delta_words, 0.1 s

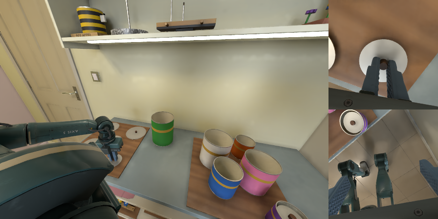R 374 207 23, 0 100 0, 76 0 -65, 110. L -260 479 388, 0 100 0, 100 0 -2, 12. Base. Head 41 27. Camera 509, 0 45 89, 100 0 0

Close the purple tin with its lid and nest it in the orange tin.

L up 3 tipaway 0 close 12 B500500500 E500500
